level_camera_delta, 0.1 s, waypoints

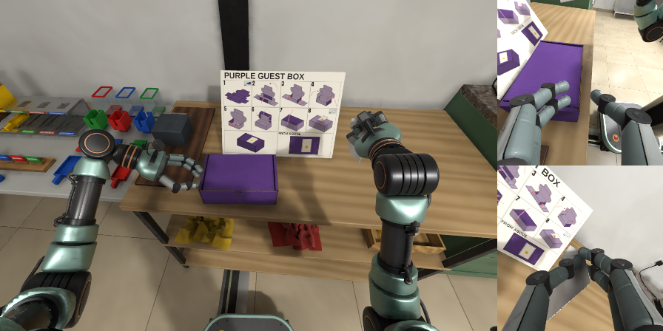R 288 355 436, 15 30 94, 75 -66 9, 0, tips 0 -4 145, 12 5 147, -12 3 145. L -158 472 353, 85 52 -1, 1 -4 -100, 28, tips 0 23 145, 12 -23 147, -12 -21 147. Base. Head 1 50. Camera 1411, -1 77 64, 100 2 0

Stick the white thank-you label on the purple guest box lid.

R410510510504446501500t500507497i500492497m500493497 L520500540498500497485t500492500i500508500m500509500 B500500500 E499500
